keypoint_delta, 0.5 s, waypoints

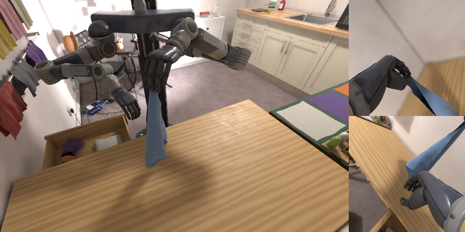R -208 516 590, 13 98 -11, 74 -17 -65, 29, tips 15 25 125, 21 69 125, 4 69 125, -13 70 122, -28 72 109. L -75 262 420, -26 81 -53, 36 59 73, 0, tips 15 -43 122, 21 -56 124, 4 -58 124, -13 -56 122, -27 -58 109. Base. Camera 1449, -2 67 74, 100 3 0

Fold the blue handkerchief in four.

R499500500497501503504499497t500500500i500500500m500500500r500500500l500500500 L499500499501501501501501501t501498499i500502499m500499500r500500500l500500500 B432473660
